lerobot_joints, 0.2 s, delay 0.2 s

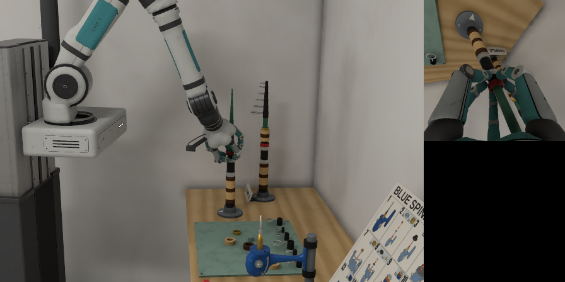R joints -11 24 134 98 33 -145, 493 220 201, 28 59 -75, 32 68 66, 35, tips 0 -21 144, 20 -8 145, 16 22 148, -18 21 147, -20 -8 146. Torso joints 744. Camera 629 -1504 681, -11 96 -25, 99 11 1
{"j1.pos": -10.9, "j2.pos": 24.2, "j3.pos": 133.7, "j4.pos": 97.8, "j5.pos": 32.5, "j6.pos": -145.1, "grip.pos": 22, "thumb_x.pos": 0.0, "thumb_y.pos": -21.3, "thumb_z.pos": 144.4, "index_x.pos": 19.5, "index_y.pos": -7.9, "index_z.pos": 144.8, "middle_x.pos": 16.5, "middle_y.pos": 22.4, "middle_z.pos": 148.0, "ring_x.pos": -18.4, "ring_y.pos": 21.0, "ring_z.pos": 147.4, "little_x.pos": -20.0, "little_y.pos": -8.1, "little_z.pos": 145.5, "t1.pos": 744.0}

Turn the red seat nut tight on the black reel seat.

{"j1.pos": -7.0, "j2.pos": 31.9, "j3.pos": 118.6, "j4.pos": 61.9, "j5.pos": 47.9, "j6.pos": -138.2, "grip.pos": 27, "thumb_x.pos": 0.0, "thumb_y.pos": -29.8, "thumb_z.pos": 146.1, "index_x.pos": 26.7, "index_y.pos": -9.0, "index_z.pos": 146.2, "middle_x.pos": 16.8, "middle_y.pos": 23.8, "middle_z.pos": 146.8, "ring_x.pos": -18.0, "ring_y.pos": 24.2, "ring_z.pos": 146.7, "little_x.pos": -26.8, "little_y.pos": -9.0, "little_z.pos": 145.9, "t1.pos": 744.0}
